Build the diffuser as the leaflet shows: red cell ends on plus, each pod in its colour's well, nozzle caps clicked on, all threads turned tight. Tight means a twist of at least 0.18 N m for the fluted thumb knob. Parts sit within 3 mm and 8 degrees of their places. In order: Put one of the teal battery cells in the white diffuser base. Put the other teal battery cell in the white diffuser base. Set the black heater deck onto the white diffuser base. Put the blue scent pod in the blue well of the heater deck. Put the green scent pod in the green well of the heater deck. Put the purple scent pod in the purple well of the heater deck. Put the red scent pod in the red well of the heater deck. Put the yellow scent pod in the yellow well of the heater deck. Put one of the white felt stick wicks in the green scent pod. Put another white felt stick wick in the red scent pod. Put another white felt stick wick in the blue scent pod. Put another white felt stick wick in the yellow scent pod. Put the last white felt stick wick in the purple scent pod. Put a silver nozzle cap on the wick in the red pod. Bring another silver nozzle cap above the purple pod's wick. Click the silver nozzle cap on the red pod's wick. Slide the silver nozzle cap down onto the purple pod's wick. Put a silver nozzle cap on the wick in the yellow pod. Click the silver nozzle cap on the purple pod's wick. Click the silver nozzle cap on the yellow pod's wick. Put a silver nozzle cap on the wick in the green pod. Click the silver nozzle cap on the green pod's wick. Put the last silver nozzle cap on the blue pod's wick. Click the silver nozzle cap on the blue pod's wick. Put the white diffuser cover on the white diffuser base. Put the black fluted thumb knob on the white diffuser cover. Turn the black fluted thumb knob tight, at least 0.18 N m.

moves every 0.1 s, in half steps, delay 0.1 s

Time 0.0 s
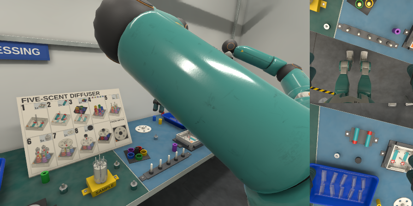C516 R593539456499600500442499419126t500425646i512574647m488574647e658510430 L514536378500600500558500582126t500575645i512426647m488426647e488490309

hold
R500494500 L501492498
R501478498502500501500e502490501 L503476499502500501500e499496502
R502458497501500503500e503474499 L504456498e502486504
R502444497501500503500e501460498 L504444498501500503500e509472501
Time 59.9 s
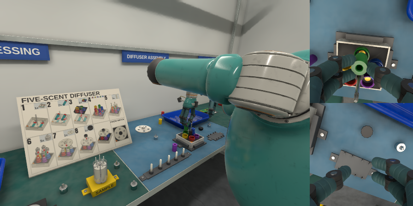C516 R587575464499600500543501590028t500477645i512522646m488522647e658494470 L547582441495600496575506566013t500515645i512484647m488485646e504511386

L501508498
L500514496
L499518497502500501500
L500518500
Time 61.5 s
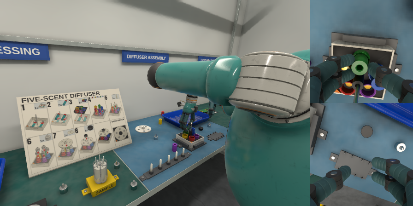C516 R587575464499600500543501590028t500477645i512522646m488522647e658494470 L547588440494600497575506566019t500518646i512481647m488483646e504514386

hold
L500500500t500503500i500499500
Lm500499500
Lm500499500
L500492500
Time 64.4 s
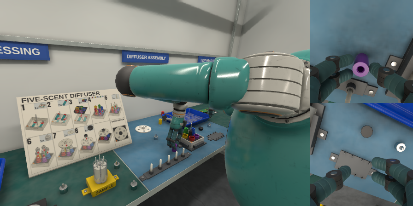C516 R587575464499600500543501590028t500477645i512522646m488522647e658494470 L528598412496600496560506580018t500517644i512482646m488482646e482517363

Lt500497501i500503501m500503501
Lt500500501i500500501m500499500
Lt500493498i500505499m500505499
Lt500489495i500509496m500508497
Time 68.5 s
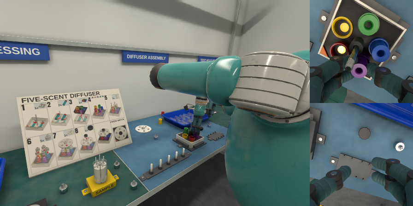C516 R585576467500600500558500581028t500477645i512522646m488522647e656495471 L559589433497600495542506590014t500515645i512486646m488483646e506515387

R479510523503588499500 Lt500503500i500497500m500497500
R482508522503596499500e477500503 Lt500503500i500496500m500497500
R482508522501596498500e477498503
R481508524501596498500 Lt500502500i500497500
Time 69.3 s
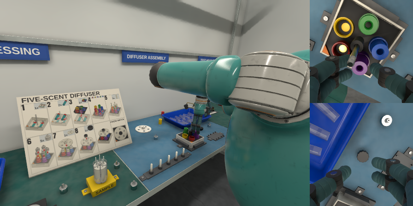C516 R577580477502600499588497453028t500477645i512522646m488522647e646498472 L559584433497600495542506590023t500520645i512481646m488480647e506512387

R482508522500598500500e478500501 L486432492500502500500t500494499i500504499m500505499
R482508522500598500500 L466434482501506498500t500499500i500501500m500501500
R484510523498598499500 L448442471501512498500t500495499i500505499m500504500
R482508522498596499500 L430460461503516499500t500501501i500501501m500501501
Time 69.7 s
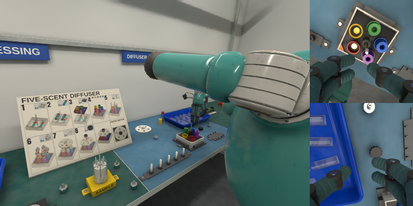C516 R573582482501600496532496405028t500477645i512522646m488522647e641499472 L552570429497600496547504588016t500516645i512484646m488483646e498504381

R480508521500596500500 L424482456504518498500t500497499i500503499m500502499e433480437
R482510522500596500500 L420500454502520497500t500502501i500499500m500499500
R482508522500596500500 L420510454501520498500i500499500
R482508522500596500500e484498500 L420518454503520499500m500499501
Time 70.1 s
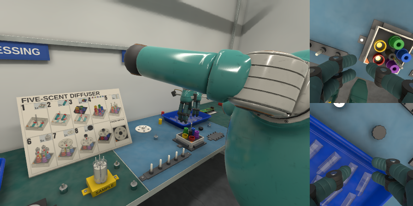C516 R568584487498600496461495408028t500477645i512522646m488522647e638501473 L534569419499600499559501580015t500516645i512485646m488484646e484502366

R484508523499598502500e485496498 L424524456504518498500
R482508522499598502500 L432526462501514498500
R482508522499594502500 L448520471501508498500
R480514525499572502500 L473514484500504500500
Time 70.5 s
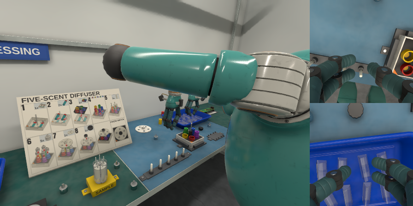C516 R564586492494600497409493458028t500477645i512522646m488522647e634501472 L520574410500600501568499574016t500517645i512484646m488484647e475504351

R477512531501548503500 L491504495
R486506520502526501500
R495502504
L502500501
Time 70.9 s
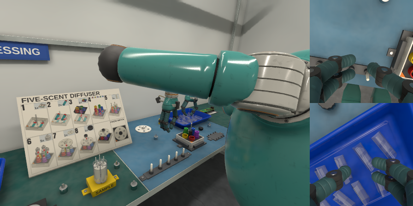C516 R561587496493600499402493481028t500477645i512522646m488522647e631503472 L518574409500600501568499573016t500517645i512484646m488484647e475504350

R500500500
hold
hold
B504502500
B514507500
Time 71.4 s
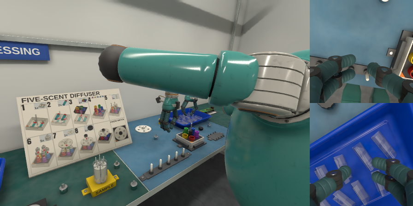C516 R561587496492600499402492480028t500477645i512522646m488522647e630503472 L518574410499600501568499573016t500517645i512484646m488484647e474504350

B528513500
B540519500
B547522501
B549522501
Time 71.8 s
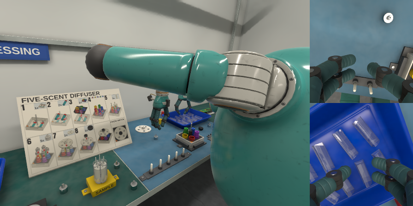C516 R545587504493600499402493480028t500477645i512522646m488522647e614503480 L502575418500600501568499573016t500517645i512484646m488484647e459504358

B544520500
B533516500
B519509500
hold
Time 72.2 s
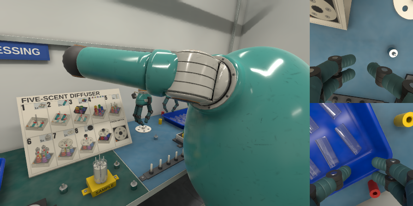C516 R529588512493600499402493480028t500477645i512522646m488522647e599503488 L486575426500600501568499573016t500517645i512484646m488484647e443504366

hold
hold
hold
hold
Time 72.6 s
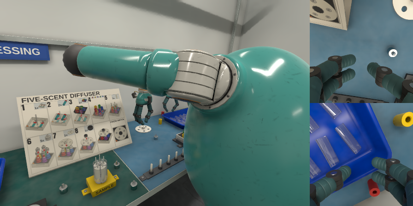C516 R530587511492600499402493480028t500477645i512522646m488522647e600503487 L488574425499600501568499573016t500517645i512484646m488484647e444504365

hold
hold
hold
hold
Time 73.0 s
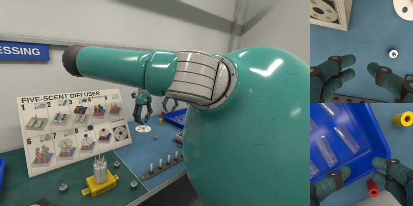C516 R530587512493600499402493480028t500477645i512522646m488522647e600503488 L488574425500600501568499573016t500517645i512484646m488484647e444504365

hold
R489502519
R479504539
R470506554
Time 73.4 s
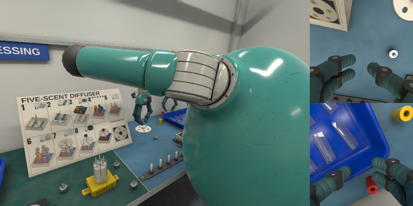C516 R528587516493600499402493480028t500477645i512522646m488522647e596505487 L488574425500600501568499573016t500517645i512484646m488484647e444504365

R464510564
R468512558
R477514542
R488508523
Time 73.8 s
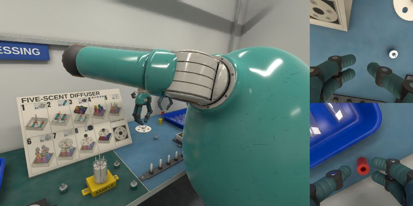C516 R521590528493600499402493480028t500477645i512522646m488522647e582513483 L488574425500600501568499573016t500517645i512484646m488484647e444504365

hold
R501500503
R502500501500500500500
hold
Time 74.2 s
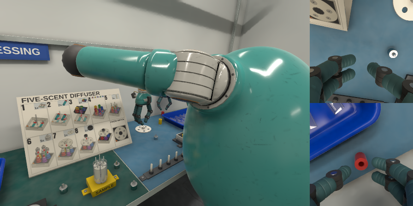C516 R521590529493600499402493480028t500477645i512522646m488522647e580514482 L488574425500600501568499573016t500517645i512484646m488484647e444504365

hold
R499510502
R498520503502500501500t500504500i500496500m500496500
R497532501t500503500i500498500m500498500
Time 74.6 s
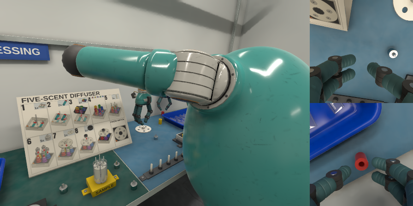C516 R520592529492600500402492480027t500477645i512522646m488522647e579516482 L488574425500600501568499573016t500517645i512484646m488484647e444504365

R500536500t500507498i500495499m500495499
R500526500t500502500i500499500m500498500
Rt500505498i500496499m500495499
Rt500500501i500500501m500499500
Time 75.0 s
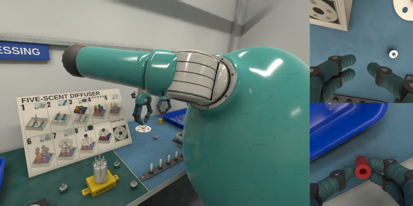C516 R520597529492600500402492479018t500482645i512519646m488518646e578519481 L488574425500600501568499573016t500517645i512484646m488484647e444504365

Rt500502501i500497501m500497501
Rt500498501i500496500m500501500
Ri500495500m500501500
Rt500501500i500499500m500499500
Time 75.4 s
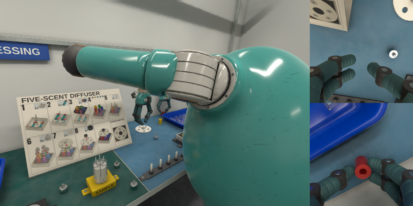C516 R520597529492600500402492479018t500481646i512516647m488517646e578519481 L488574425500600501568499573016t500517645i512484646m488484647e444504365

Rt500506498i500497499m500495499
Rt500509497i500495498m500493498
Rt500506498i500495498m500495499
Rt500506498i500494498m500495498
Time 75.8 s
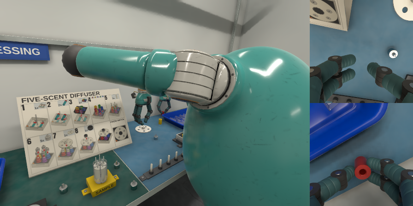C516 R520597529492600500402492479014t500484645i512515646m488515646e578519481 L488574425500600501568499573016t500517645i512484646m488484647e444504365

Rt500508498m500494498
Rt500508497i500493497
Rt500509497m500493498
R501496498i500492497
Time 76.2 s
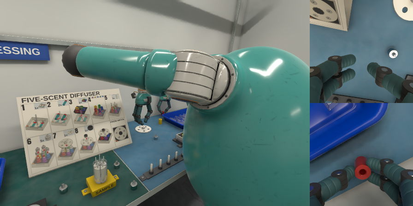C516 R520597529492600500402492480013t500484645i512514646m488515646e578519481 L488574425500600501568499573016t500517645i512484646m488484647e444504365

R504470493t500510497
R507444488500494500500t500510496m500492497
R511440481500462500500
R515452472498428499500
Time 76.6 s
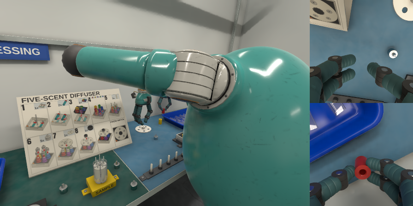C516 R522588526492600499406493467013t500484645i512514646m488515646e584511484 L488574425500600501568499573016t500517645i512484646m488484647e444504365

R515464467497410501500t500510496
R516474470497402501500t500512495i500491497m500491497
R515480472500400500500
R516484470500398500500
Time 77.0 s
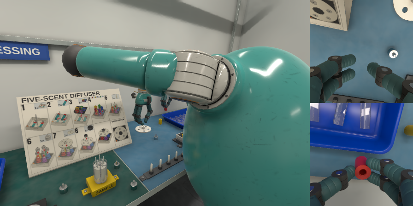C516 R525582519495600494451493413013t500484645i512514646m488515646e591507486 L488574425500600501568499573016t500517645i512484646m488484647e444504365

R516488470497398501500m500490496
R516490470498400499500
R514492469500400500500
R514492469499398502500
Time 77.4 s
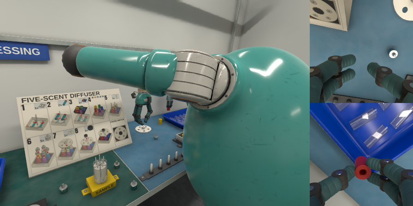C516 R529579513501600493525493404013t500484645i512514646m488515646e595505487 L488574425500600501568499573016t500517645i512484646m488484647e444504365

R516496470498398499500
R516498470500400500500
R514498469499400502500e518488501
R516498470500400500500e518486501
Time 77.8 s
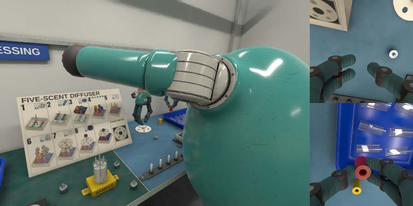C516 R532579506506600496586493449013t500484645i512514646m488515646e599504487 L488574425500600501568499573016t500517645i512484646m488484647e444504365

R516498470500400500500
R517502468498398499500
R516500470497400501500
R516500470499400502500
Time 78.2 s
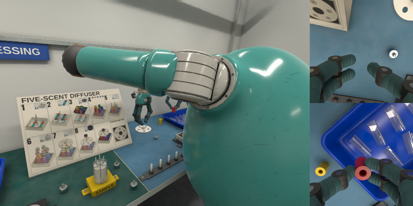C516 R536579499507600501597493524012t500484645i512513646m488515646e603502488 L488574425500600501568499573016t500517645i512484646m488484647e444504365

R516502470499400502500
R517502468500400500500e525492501
R517504468500400500500e525490501
R516502470499400502500e526494499
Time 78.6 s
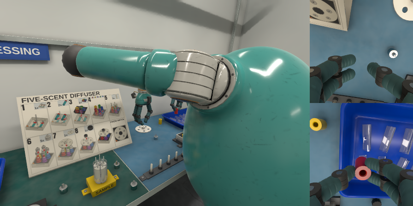C516 R540579492504600506553493584012t500484645i512513646m488515646e609501488 L488574425500600501568499573016t500517645i512484646m488484647e444504366

R516504470497398501500e527496498
R518504471498400499500
R519506469500400500500
R517506468499398502500
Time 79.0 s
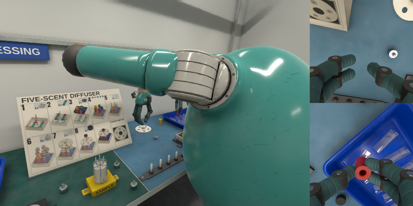C516 R543580485498600507479493597012t500484645i512513646m488515646e615500488 L488574425500600501568499573016t500517645i512484646m488484647e444504365

R516506470499400502500
R516506470498400499500
R518506471498400499500e517494499
R516506470499402502500
